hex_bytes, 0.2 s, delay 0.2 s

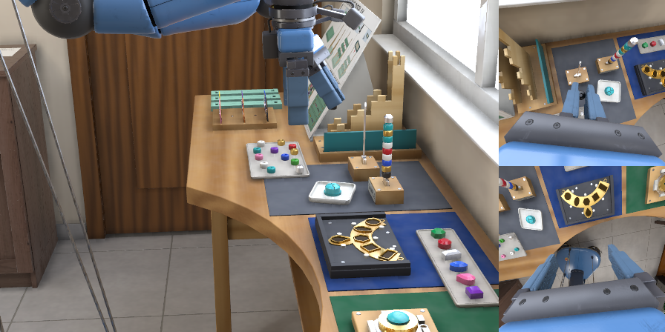R 61 326 1136, 2 100 0, 2 0 -100, 94. L 151 399 1436, 51 84 -19, -34 0 -94, 15. Base. Camera 553, -1 35 94, 100 3 0

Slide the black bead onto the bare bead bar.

8008008008008008000008697E47F0800800800FFF800800800
